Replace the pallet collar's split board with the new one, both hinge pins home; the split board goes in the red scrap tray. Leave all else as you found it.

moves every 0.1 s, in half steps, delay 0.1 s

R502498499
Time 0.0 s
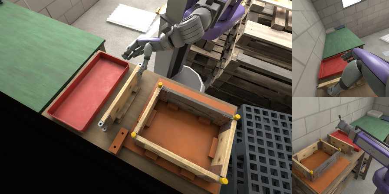C562 R492607342443559443439517577093t515490622i521603619m504605623r487605619l472601598e552580372

B497499500
B490496500
R499500503 B480491500
B470486500
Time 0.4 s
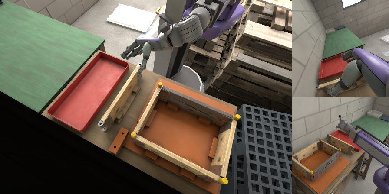C562 R490607343443559443439516577093t515490622i521603619m504605623r487605619l472601598e551579372

B461482500
B454479501
B448476501
B443474500
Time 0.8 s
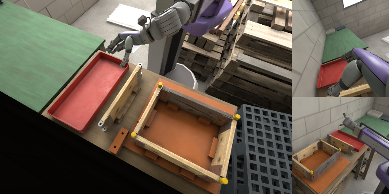C562 R472607351443559443439516577093t515490622i521603619m504605623r487605619l472601598e535580380

B440473500
B438472500
B440473501
B441473501
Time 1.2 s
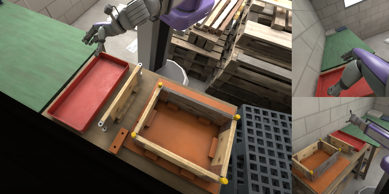C562 R445607363444559443439517577093t515490622i521603619m504605623r487605619l472601598e509580391

B445475500
B450478500
B457481500
B465484500
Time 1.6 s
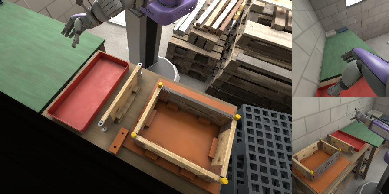C562 R422607374444559442439517577093t515490622i521603619m504605623r487605619l472601598e486580402

B475488500
B485493500
hold
hold
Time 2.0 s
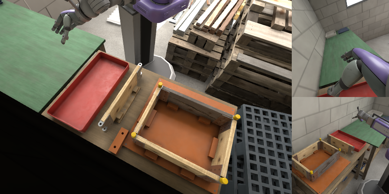C562 R413607378444559443439517577093t515490622i521603619m504605623r487605619l472601598e474580407

hold
hold
hold
hold
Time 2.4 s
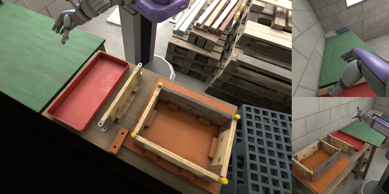C562 R413607378444559443439517577093t515490622i521603619m504605623r487605619l472601598e474580407

hold
Rm500499500
Ri498500500m500485501r500493502l500498501
Ri496500500m500461494r500464501l501481507
Ri495500500m501442477r501441485l504457503
Rm502447465r503438465l509439482
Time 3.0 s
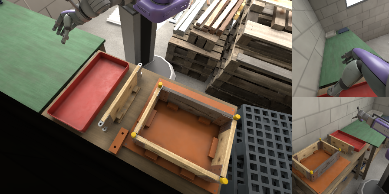C562 R413607378444559443439517577087t515490622i519603619m504580622r487585623l472592603e474580407

Rm502468470r505459461l509450468
Ri499500500r503483471
Rm501497493l503492483
Rr500499494
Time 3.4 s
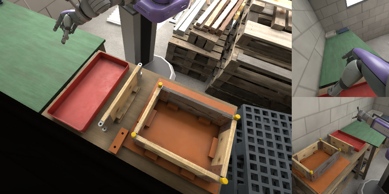C562 R413607378444559443439517577065t515490622i516603619m506537589r491532583l481534575e474580407

R521502497500498500500t500504500i500497501r500499497l501499497
R551508493501496497500t500508500i500494502
R582514482503494496500t500510500i499491503
R601516472504494495500t500511500i499490503r500500499
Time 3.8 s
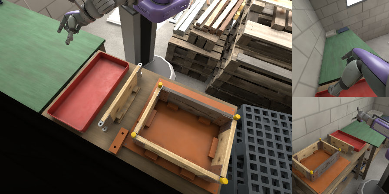C562 R420608377445560442438517576058t515495622i516599620m506537587r491531579l481532571e477580407

R609518462506492494500t500511500i499489502
R610518455506490494500t500512500i500489502
R609518453506490494500t500510500i500489501
R612518454506490494500t500507500i500490501
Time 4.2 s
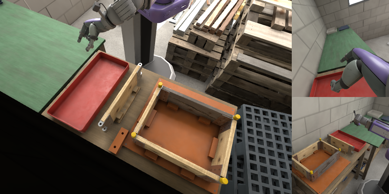C562 R441612369450564441434516573038t515509622i515586623m506537587r491531578l481532571e493582404

R612518459506490494500t500505500i500490500
R615518464505488497500t500504500i500490500
R613518469505488497500t500505500
R615520473507488496500t500507500
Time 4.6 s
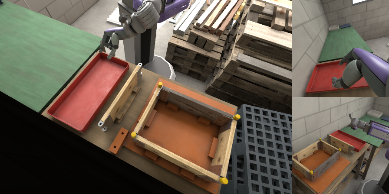C562 R464616362455567441429514569025t515516622i515574623m506537587r491531578l481532571e510584399

R616520479508488498500t500501500l501500500
R619522484508488498500t500506498i501489498m500499498r500500498l501500498
R618522490508488498500t500497500i499500500m499500500r500500499l501500500
R616522495509488500500t500501500i500502500
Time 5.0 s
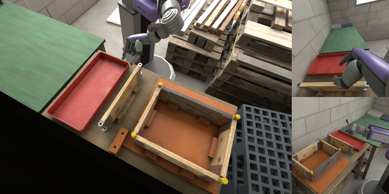C562 R488620358460571441424511564016t515521622i516567622m506536586r491531578l482532570e528586397

R619524500509488500500t500502501m500500501r500500501
R618524508509488500500t501513498i502491499m501499499r500499498l501500499
R617524513510488501500t500502500i500501500m501500500r499500500l501500500
R616526516511488503500t500504499i500499500r500500499
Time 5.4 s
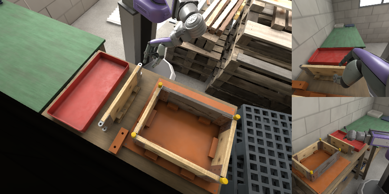C562 R511625359464574442419507559010t516526621i516566623m506536586r491531578l482532570e546590398

R611532510511490503500t499496501i499506501r500500501
R600540499508490502500
R571550488507492501500
R533552482504496500500
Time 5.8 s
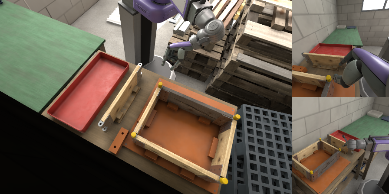C562 R533632361466576445415501553015t515524622i515571623m507537587r491531578l482532570e564595400

R505540484
hold
R497504499
hold
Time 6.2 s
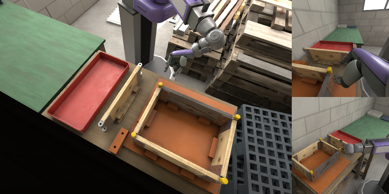C562 R535639358466577446415500553016t515524622i515571623m507537587r491531579l482532570e567602397

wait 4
R498496501
hold
hold
hold
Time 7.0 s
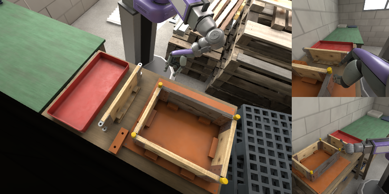C562 R535639358467577446415500552016t515524622i515571623m507537587r491531579l482532570e567601397

R486512492
R472524483
R465530478
R465530478
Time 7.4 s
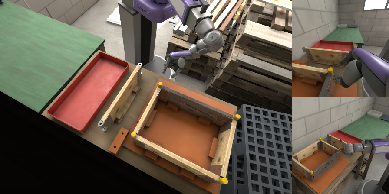C562 R532641357467577445415500552016t515524622i515571623m507537587r491531579l482532570e565603395

R471530477498500501500
R476532477
R482530480
R486526483
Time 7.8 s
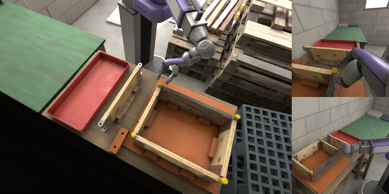C562 R526648352466576445415500553016t515524622i515571623m507537587r491531579l482532570e561609391

R492516490
hold
hold
R500498500
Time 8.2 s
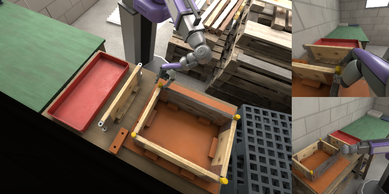C562 R524652349466576445415500553016t515524622i515571623m507537587r491531579l482532570e559612389

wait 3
Rt500505500i500493499
Rt500506500i500491499
Rt500506500i500493499
Rt500505500i500498500
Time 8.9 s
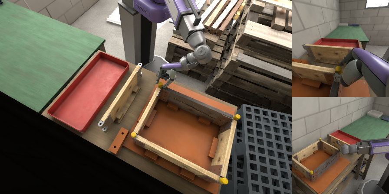C562 R524651349466576445415500553008t515528622i515565623m507537587r491531579l482532570e559612389

Rt500505500i500499500
Rt500500499
Rt500501499i500501500
R498500501t500505498i500496499m500499499r500500498l500500499
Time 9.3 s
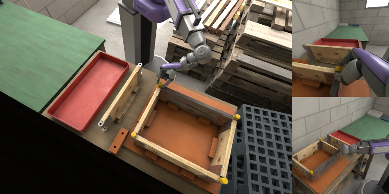C562 R524651349466576445415500553005t515530622i515564623m507537587r491531579l482532570e559612389

Rt501510497i501492498m500498496r500499496l501499497
Rl502499496
R500482500m500498496r500499496
R500454500i501493499m500498496r500499496l502500496
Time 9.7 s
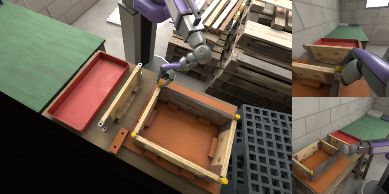C562 R524651349466576445415500553002t515532621i516563622m507535583r492530576l483531567e559612389

R499428503m500498496r500499496l501499496
R499414503m500499496r500499496l501499496
R498408501t501508498i501491498m500499496r500499496l501499496
R499406498t501509498m500499496r500499496
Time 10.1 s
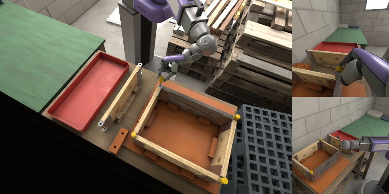C562 R524637349466577445415500553001t515532621i516563622m507533579r492529572l483530562e559602389

R495404496m500499496r500499496l501500498
R491402489501498502500m500499496r500499496l500501498
R475420468499496503500
R453454439498492501500m500500497r500500496l500501499
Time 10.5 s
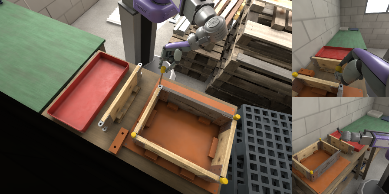C562 R523618348467577445414500552000t515532622i516564622m507532574r492528568l484530559e559586388

R434484418498490501500
R427496410498488501500
R429498409498488501500m500501497r500500497l500500499
R430500411497486502500
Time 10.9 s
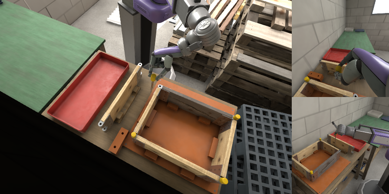C562 R511614331470577443411500546000t515532622i516564622m507532572r492528566l483531557e549581376

R429500409497486502500
R428500412498488501500
R427500410498488501500
R427500410497488502500
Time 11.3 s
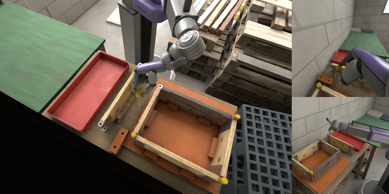C562 R497614312475576440408500538001t515532622i516564622m507533570r492528564l483531556e537581361

R429500409496488500500
R429500409497488499500
R430502411498486501500
R428504412497486502500
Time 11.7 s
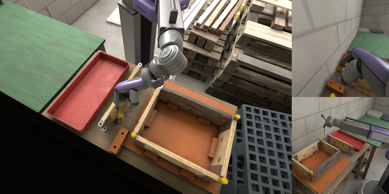C562 R483614293480575437405500530001t515532622i516564622m507533570r492528564l483531556e523581346

R440522424497490502500
R456552445498492501500
R475578468
R489588488
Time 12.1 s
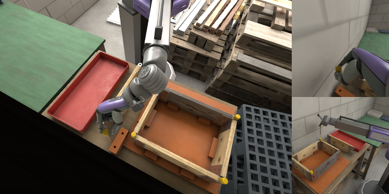C562 R473621279484575436403499524001t515532622i516564622m507533570r492528564l483531556e512585333

R497584499
R500570504
R502546503
R502520503
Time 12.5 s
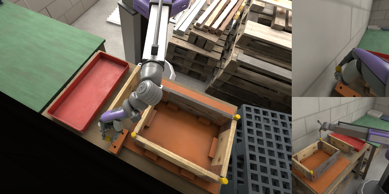C562 R472637278484575435403499523001t515532622i516564622m507533570r492528564l483531556e510600332

hold
hold
hold
hold
hold
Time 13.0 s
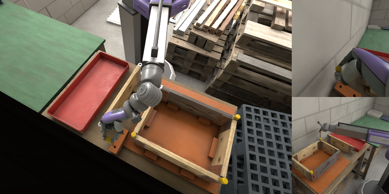C562 R472638278484575435403499523001t515532622i516564622m507533570r492528564l483531556e510603332

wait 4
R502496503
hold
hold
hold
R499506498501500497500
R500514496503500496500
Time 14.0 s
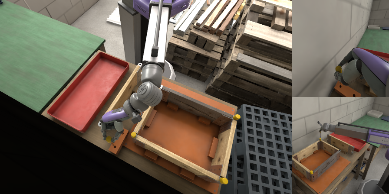C562 R472638278484575435403499523001t515532622i516564622m507533570r492528564l483531556e510602332

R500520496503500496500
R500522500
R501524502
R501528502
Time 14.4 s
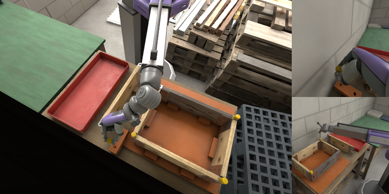C562 R472642277486576437403501523001t515532622i516564622m507533570r492528564l483531556e510605331

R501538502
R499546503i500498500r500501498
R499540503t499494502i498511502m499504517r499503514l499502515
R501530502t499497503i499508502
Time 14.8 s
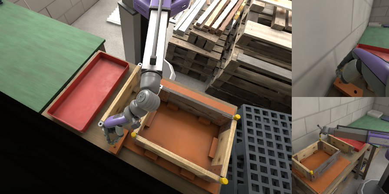C562 R472650278486576436403501523000t516541619i517555621m507533570r492528564l483531556e510612331

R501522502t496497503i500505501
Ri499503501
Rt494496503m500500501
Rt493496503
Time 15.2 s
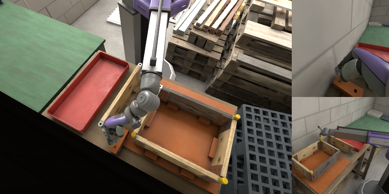C562 R472652278485575436403501523000t522545619i517560622m506536587r491531579l482532570e510614331

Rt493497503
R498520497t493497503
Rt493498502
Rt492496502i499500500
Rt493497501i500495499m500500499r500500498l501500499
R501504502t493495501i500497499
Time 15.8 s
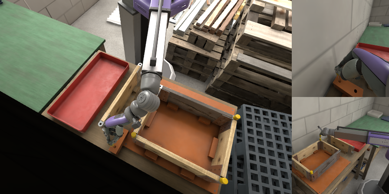C562 R472652278485575435403501523000t523547620i517559622m506536587r491531579l482532570e510614331

R502478508t493488502i499504500r500500499l501500500
R515452515502498499500t493480502i498512501m500500501l500500501
R536434524502496499500t496480502i498514502
R563444531500492500500
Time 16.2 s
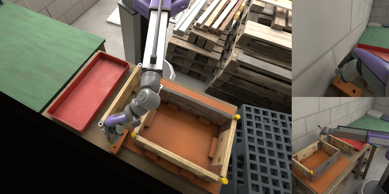C562 R473648279486576436403501523000t517537621i516562622m506536586r491531578l482532570e511610333

R591468532500488500500
R608488530500484500500t500498500i500501500
R612496529500484500500
R612498529500484500500
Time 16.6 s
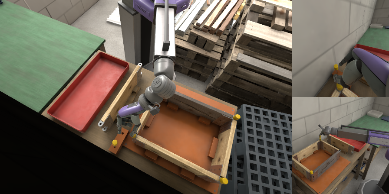C562 R490641286491576436401501516016t515524622i515572623m506536587r491531578l482532570e523603342

R612498529500484500500
R613498531500484500500
R612498529499484498500
R612498529499484498500
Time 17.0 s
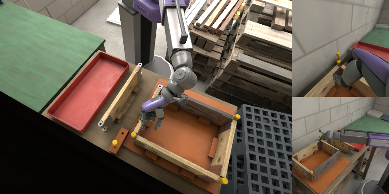C562 R513640292497576435400500505015t515524622i515571623m506536587r491531578l482532570e540603351

R612498529500484500500
R612498529500484500500
R611498528500484500500
R611498528500484500500
